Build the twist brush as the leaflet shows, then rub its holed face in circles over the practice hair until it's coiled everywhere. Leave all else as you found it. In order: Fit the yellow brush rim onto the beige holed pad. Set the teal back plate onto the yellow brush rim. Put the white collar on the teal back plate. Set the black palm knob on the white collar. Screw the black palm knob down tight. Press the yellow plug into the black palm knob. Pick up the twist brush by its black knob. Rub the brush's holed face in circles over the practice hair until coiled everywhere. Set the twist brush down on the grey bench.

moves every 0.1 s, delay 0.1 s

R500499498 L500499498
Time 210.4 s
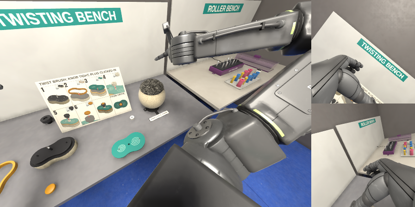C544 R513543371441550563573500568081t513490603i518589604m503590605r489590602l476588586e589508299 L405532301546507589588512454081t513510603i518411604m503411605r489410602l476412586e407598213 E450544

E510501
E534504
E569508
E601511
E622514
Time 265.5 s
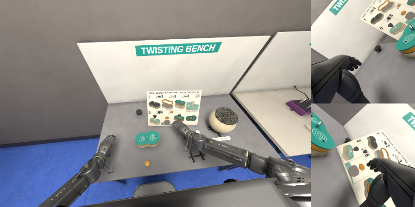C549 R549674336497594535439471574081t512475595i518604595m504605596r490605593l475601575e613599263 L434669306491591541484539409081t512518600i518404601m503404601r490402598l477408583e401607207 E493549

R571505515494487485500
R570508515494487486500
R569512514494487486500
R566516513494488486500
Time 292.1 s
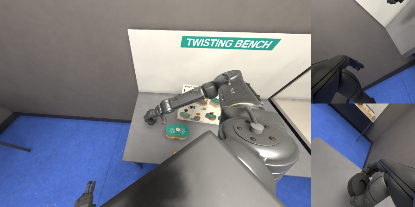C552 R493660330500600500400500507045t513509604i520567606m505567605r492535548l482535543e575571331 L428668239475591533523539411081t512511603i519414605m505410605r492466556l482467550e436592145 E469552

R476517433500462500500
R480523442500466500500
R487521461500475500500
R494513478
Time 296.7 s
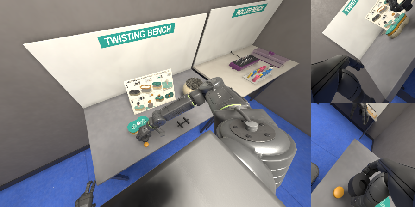C552 R486667309500600500406500465045t512509604i520567605m505567605r492536547l482535543e566581330 L429668241476591534524539411079t513507604i520417606m505414605r492466556l482467550e435594146 E469552

Rt502520498 L516497554502499485500t500487500i500510499m500512500
L518497561502499483500t500488500i500510500m500512500
L519497564502499481500t500496500i500502500m500503500
L519497564502499481500t500491500i500504500m500505500r500500498l500500499e478533552
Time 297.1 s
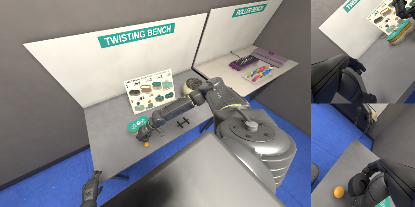C552 R486667309500600500406500465045t513509605i520567605m505567605r492536547l482535543e567581330 L434667258490593535532537413049t513492604i520430605m505429605r492466556l482467550e430604157 E469552

R502499497 L520497565502499481500t500497500i500503500m500503500r499500500l501500500
R507498489 L520497565502499481500t500496500i500502500m500503500
R512496482 L520498565502499480500t500501500i500502500m500502500r500500501
R507492495 L520499565503499480500t500498500
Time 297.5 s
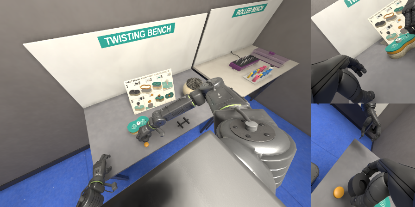C552 R487667307500600500406500465045t513509605i520567605m505567605r492536547l482535543e569582329 L440667278509592537540531414042t513487604i520432606m505432605r491466555l482467550e426614174 E469552

R497488515500501500500 L520499565503499481500t500501500
R485488537 L519500565503499481500m500501500
R476491549 L518502566502499481500t500501500
R471496554 L518503566502499481500e504511563
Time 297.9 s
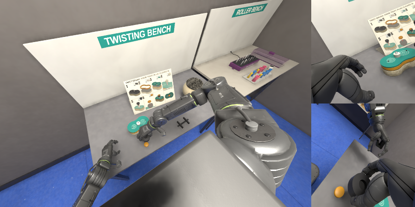C552 R485664312500600500406500465045t513509605i520567605m505567605r492536547l482535543e565578332 L446667299527588540547525415041t513487604i520433605m505433605r492466556l483467550e426621192 E469552

R469499556500501500500 L519505565502499481500e506508564
R469502555 L518507563503498481500e509505564
R471505551 L518510561503498482500e512502562
R474508544500501501500 L516515552502498483500e514499556
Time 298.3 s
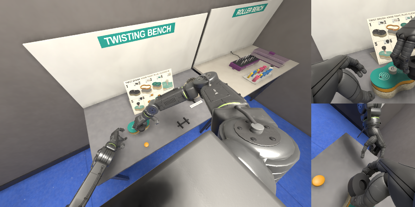C552 R475664331501600500406501466045t513509605i520567605m505567605r492536547l482535543e556578333 L454669321545578543553516416041t513488604i520433605m505434605r492466556l483467550e429623211 E469552

R479510536 L512518541502499486500
R486508523 L507515525501499490500
hold
R497501503
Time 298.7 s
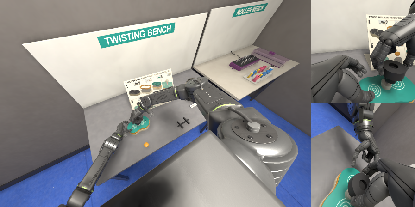C552 R470667340500600499406500466045t513509605i520567605m505567605r492536547l482535543e550583331 L457673332554571544555510417041t513488604i520433605m505434605r492466556l483467550e432622223 E469552

hold
hold
hold
hold
